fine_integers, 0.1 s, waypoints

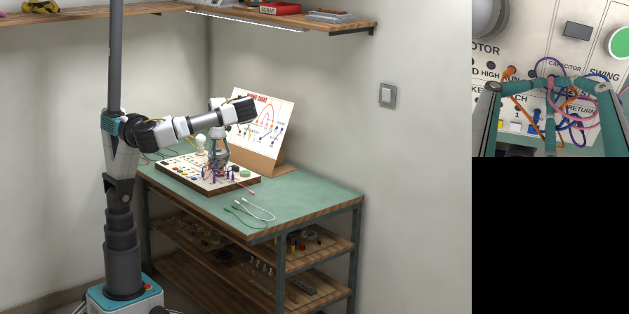R 496 -45 889, 0 0 -100, -30 -95 0, 13, tips 0 -12 200, 11 7 200, -11 7 200. Base. Camera -1109 -2290 1935, 57 75 -34, 79 -61 0
49614,-4521,88887,31018,-4756,-58,1281,0,-1221,19959,1112,662,19986,-1148,665,19951,0,0,0

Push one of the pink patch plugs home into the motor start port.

49620,-4544,89097,31059,-4767,54,628,0,-866,19942,838,513,19955,-822,485,19963,-34,-4,2
